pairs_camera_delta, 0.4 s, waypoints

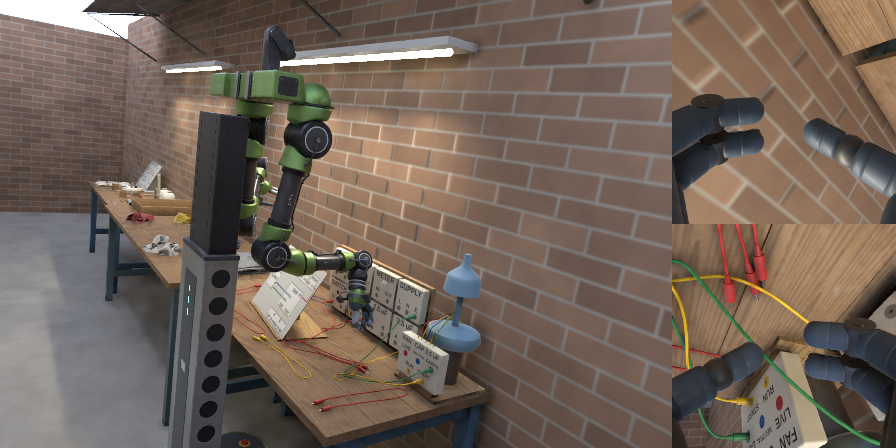R 99 367 1759, 21 95 22, 42 -29 86, 24, tips 0 -21 130, 12 20 131, -12 20 131. L -278 -91 2368, 55 65 52, -83 37 41, 24, tips 0 21 130, 12 -20 131, -12 -20 131. Base. Camera 808, 13 -97 -19

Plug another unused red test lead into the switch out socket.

R: position x=-17 y=+75 z=+14 rotation rx=-6.9 ry=+13.3 rz=+14.3 grip=+1 thumb thumb_x=+0 thumb_y=-1 thumb_z=+0 index index_x=+0 index_y=+0 index_z=+0 middle middle_x=+0 middle_y=+1 middle_z=+0 | L: position x=+1 y=+0 z=+0 grip=-1 thumb thumb_x=+0 thumb_y=+0 thumb_z=+0 index index_x=+0 index_y=+0 index_z=+0 middle middle_x=+0 middle_y=+0 middle_z=+0 | base forward=+0 left=+0 turn_left=+0.0
